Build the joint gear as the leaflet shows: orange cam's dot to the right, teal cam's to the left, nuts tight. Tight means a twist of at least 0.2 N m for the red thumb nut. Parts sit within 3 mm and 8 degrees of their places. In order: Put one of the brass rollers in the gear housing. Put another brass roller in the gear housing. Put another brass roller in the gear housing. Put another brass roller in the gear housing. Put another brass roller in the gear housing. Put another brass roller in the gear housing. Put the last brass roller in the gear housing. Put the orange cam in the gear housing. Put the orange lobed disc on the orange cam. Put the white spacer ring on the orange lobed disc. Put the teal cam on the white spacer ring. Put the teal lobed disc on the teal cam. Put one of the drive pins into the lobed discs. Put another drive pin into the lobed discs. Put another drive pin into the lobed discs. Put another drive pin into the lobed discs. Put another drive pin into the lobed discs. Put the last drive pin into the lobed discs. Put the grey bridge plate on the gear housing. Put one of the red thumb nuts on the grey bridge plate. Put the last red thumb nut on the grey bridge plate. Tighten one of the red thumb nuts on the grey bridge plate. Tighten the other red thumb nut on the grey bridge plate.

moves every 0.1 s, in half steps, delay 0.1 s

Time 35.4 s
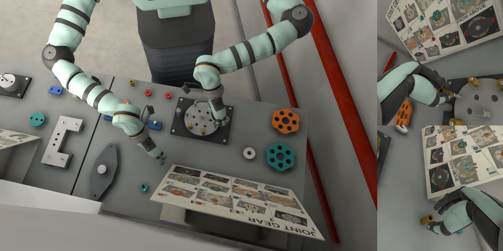C570 R466719304501600500561500421025t512520605i519558606m505558606e394664368 L517709332500600500453500589008t512472605i520454606m505450606e573648384

hold
L499498502498500499500
L497498500494500498500
L496500502491500498500
L497504503494500498500
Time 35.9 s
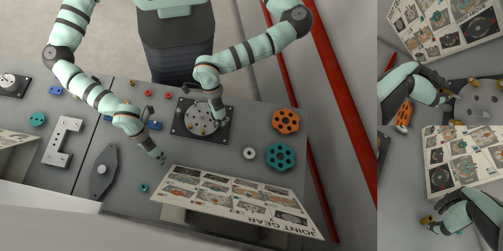C570 R466719304501600500561500421025t512520605i519558606m505558606e394664368 L517710331501600498453502588008t512472605i520454606m505450606e572649383

L499506502
L502506501
R500500503 L502508501
R500510503 L500514503
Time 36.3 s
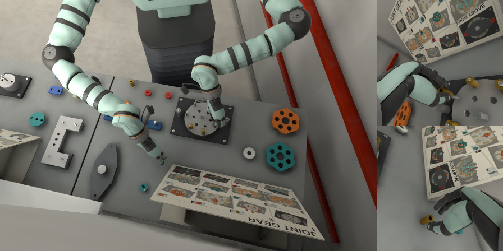C570 R466719304501600500561500421025t512520605i519558606m505558606e394664368 L516711331502600496453505588008t512472605i520454606m505450606e571650383

R500518503 L500518503
R500520503 L500520503
R499518504t501507500i501493500m500495500 L500520503
R500510503499500502500m500494500 L500518503
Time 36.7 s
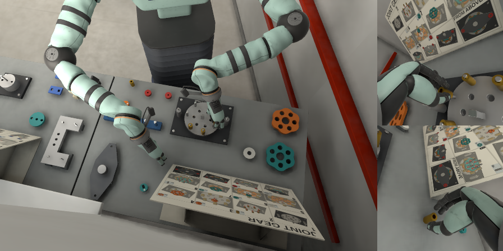C570 R466723304501600500561500421025t512520605i519558606m505558606e394666368 L516716331502600496454505588008t512472605i520454606m505450606e571653383

R500502503t500507499i500492499m500494499 L500512503t500497499m500503499
R500500503t500506499i500492499m500494499 L500506503t500499500m500501500
R500498503t500503500i500496500m500494500 L500502503t500501500i500499500m500499500
Rt500499500i500499499 Lt500501500i500498500m500498500
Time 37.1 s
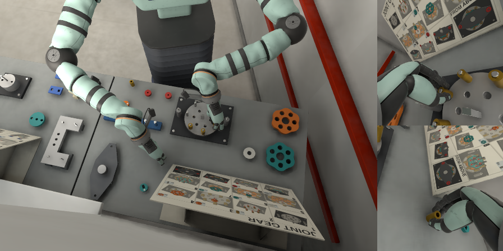C570 R466725304500600499561500421011t513527605i520550606m505551605e395667369 L516719331502600496453505588009t512473605i520454606m505449606e570655383

Rt501503499i499496499m500500499 Lt500502500i500497500m500498500
Rt501508497i499495498m500499498 Lt500503500i500497500m500497500
Rt501508498i499496499m500500499 Lt500507500i500490500m500493500
Ri499495498m500498499 Lt500505500m500495499
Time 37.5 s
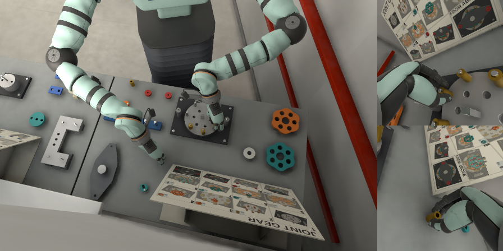C570 R466725304500600500561500421010t513527604i521549606m505549605e395667369 L516720331502600496453505588014t512475605i520451605m505447606e570655383

hold
Lt501500500
R500492503t501507498 L502492501
R500486503 L500480503
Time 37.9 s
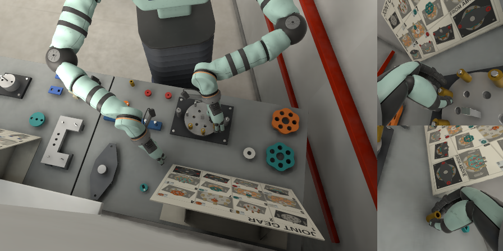C570 R466725304500600500561500421009t512527604i521549605m506549605e395667369 L516720331502600496454505588025t512480605i520442606m505442605e570655383

R506476508500494500500t502508498 L503472503t500504500i500496500m500496500
R516466518500486500500 L509468502502498501500t500510500i500490500m500491500
R529460534500480500500 L524460502502494501500t500513500i500488500m500488500
R548458552500472500500i498495499m500497499 L550454502502490501500e533462514
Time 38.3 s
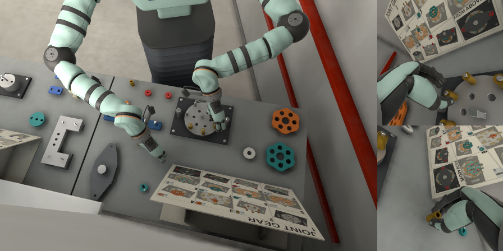C570 R467721306500600500565500424009t512528604i521549605m506549605e394665368 L517715331502600496453504588033t513483605i520438606m505438605e572652384

R562458566500468500500t502508498 L573450503503488500500
R570464576502466501500i498494498 L587450504504488501500
R572470580503466500500 L591456502503488503500
R573472578501466498500i499493498 L584464502503488503500
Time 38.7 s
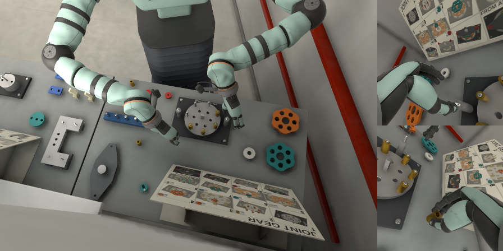C570 R480713319500600499581500441008t512528604i520549606m506549605e396662367 L532705331501600498446502584051t513492605i520430606m505429605e582644389

R573474578500466500500i499494498 L566480502503488500500
R570474578500466500500 L540496502501492498500
R567480579503466500500 L517502501500496500500
R569484577503464500500 L506500502500498500500
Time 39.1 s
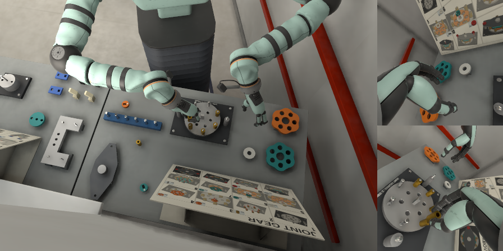C570 R496707336500600499593500464008t512528604i521549606m506549605e403660364 L546701332500600500439500580051t513493605i520429606m505429605e590641396

R562492569500466500500t502507498
R550506556498468499500t502508498
R534516541501476498500
R513516521501486498500
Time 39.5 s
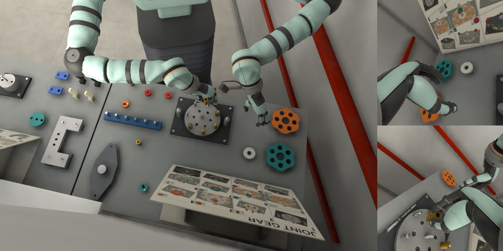C570 R510707351500600499599500490008t512528604i521548606m506549605e414661362 L548701332500600500439500579051t513493605i520429606m505429605e591641396

R502512507t502506498i499496498m500498499
hold
Ri499496499
hold
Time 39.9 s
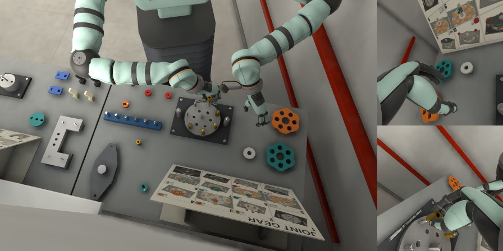C570 R512710354500600500600500496008t513528604i521548605m506549605e416664363 L547701332500600500439500579051t513493605i520429606m505429605e591641396

hold
hold
hold
R496498502 L496496502
hold
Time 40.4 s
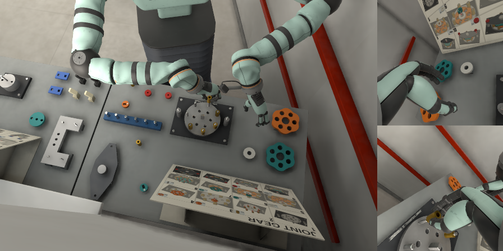C570 R512710354500600500600500496008t513528604i521549606m506549605e416664363 L547701332500600500439500579051t513493605i520429606m505429605e591641396

hold
hold
R497502500505498497500 L499498502
R497506500509498492500
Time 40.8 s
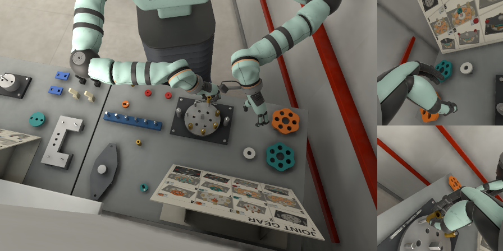C570 R511710353501600500600499496008t513528604i521549606m506549605e416664363 L547701332500600500439500579051t513493605i520429606m505429605e590641396

R497508500
R499510502503500497500
R499512504
R497516503
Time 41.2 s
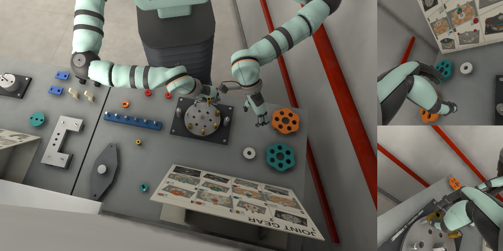C570 R511713353504600505600496497008t513528604i521549606m506549605e415667364 L547701331500600500439500579051t513493605i520429606m505429605e590641396

R499520502
R499522502
R499520502
R497514503t501504499i499496499m500498499
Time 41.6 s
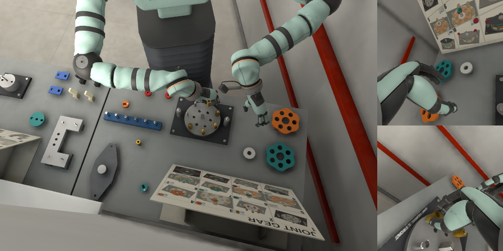C570 R512718353504600505600496497008t513528604i521549606m506549605e415670365 L547701332500600500439500579051t513493605i520429606m505429605e590641396

R497508503t500501500i500499500m500499500
R499504502t500499500i500501500m500501500
Rt500499500i500501500m500501500
Rt500498500i500502500m500502500
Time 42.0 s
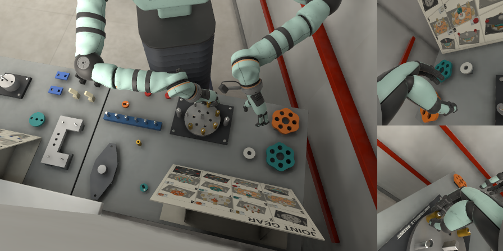C570 R512720353504600505600496497011t513527604i521550606m506550605e415672366 L547701332500600500439500579051t513493605i520429606m505429605e590641396

Rt500498500i500503500m500503500
Rt500494500i500507499m500506500
Rt500495500i499507499m500506500
Rt500497500
hold
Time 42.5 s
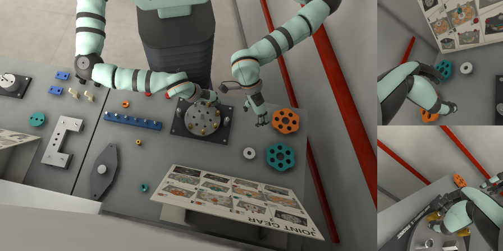C570 R511720353504600505600496497021t512522604i521556605m506556605e415672366 L547701332500600500439500579051t513493605i520429606m505429605e590641396

R499492502
R497482503
R497474503
R493468505499498502500
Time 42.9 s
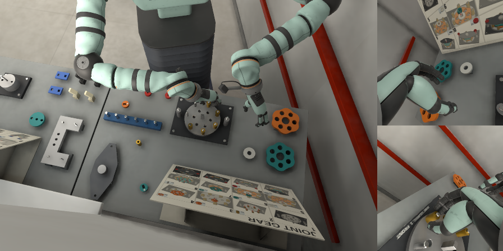C570 R511719353504600505600496497024t512521604i520558605m506558605e415671365 L547701332500600500439500579051t513493605i520429606m505429605e590641396

R480468509499494502500
R455472517500488500500
R429478527499484502500
R410486534499482502500 L496496502
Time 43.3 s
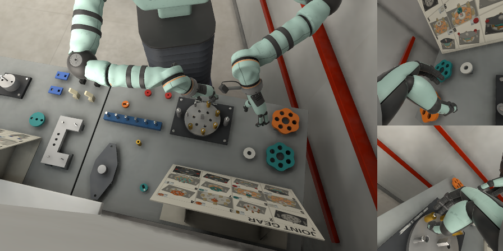C570 R507712355504600504600496501024t512521604i520558605m506558605e410667365 L547701332500600500439500579051t513493605i520429606m505429605e590641396

R400494537500480503500
R397500537500480503500
R399504538499482502500
R399506538500482503500
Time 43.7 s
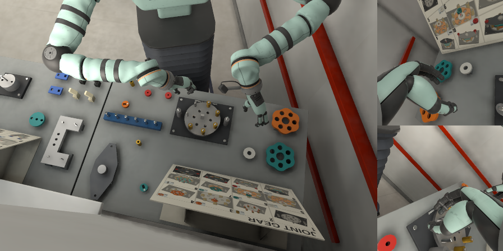C570 R485711363502600503599498515024t512521604i520558605m506558605e391665370 L547701331500600500439500579051t513493605i520429606m505429605e590641396

R399506538500482503500
R399504538500482503500
R399506538500482503500
R400508540499480502500
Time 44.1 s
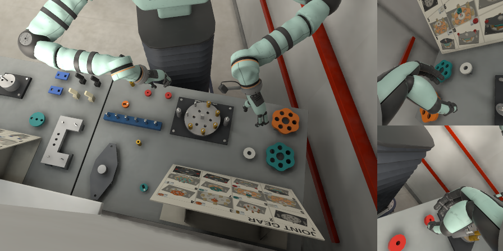C570 R463713371501600501596499528024t512521604i520558605m506558605e372661382 L547701331500600500439500579051t513493605i520429606m505429605e590641396

R401512538499480502500
R411514533500482503500
R427516528502484501500
R452518520502488501500
